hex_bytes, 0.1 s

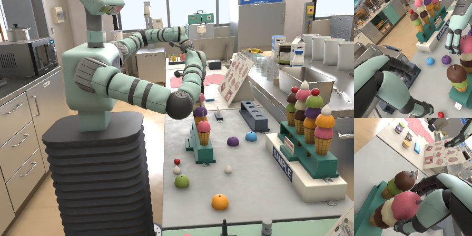R 71 383 1255, 0 100 0, 27 0 96, 55, tips 12 6 104, 18 73 105, 4 73 105. L 68 303 1437, -8 98 -19, -92 0 40, 59, tips 13 -4 105, 18 -74 105, 4 -75 106. Base. Camera 1398, -2 35 94, 100 6 0

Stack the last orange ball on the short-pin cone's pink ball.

7FF7FF7278048027E4342800800800800800800800800800800800800800800800465800800800800800800800800800800800800
